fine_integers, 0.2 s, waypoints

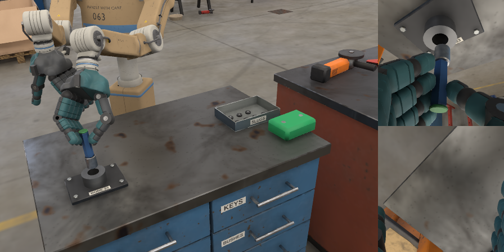R 619 53 1026, 0 0 -100, 0 100 0, 156, tips 0 -96 181, 43 93 184, 14 93 184, -14 93 184, -43 93 184. L 828 296 1040, 54 13 -83, -23 97 0, 12, tips 0 20 179, 43 -18 183, 14 -18 183, -14 -18 183, -43 -18 183. Camera 1519 835 1514, -82 -29 -49, -30 95 -6
61902,5336,102606,-45,-31386,28,15640,0,-9583,18063,4273,9286,18367,1424,9286,18367,-1424,9286,18367,-4273,9286,18368,82755,29584,104004,-3028,25403,902,1232,0,1987,17887,4273,-1824,18300,1424,-1827,18301,-1424,-1828,18301,-4273,-1821,18298

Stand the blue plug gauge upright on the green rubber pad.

61908,5334,102611,-33,-31385,35,15640,0,-9581,18064,4273,9284,18368,1424,9284,18368,-1425,9284,18368,-4273,9284,18368,81802,30688,104468,-3504,25327,932,0,0,673,17397,4273,-1262,18120,1424,-1167,18086,-1424,-1165,18086,-4273,-1262,18120
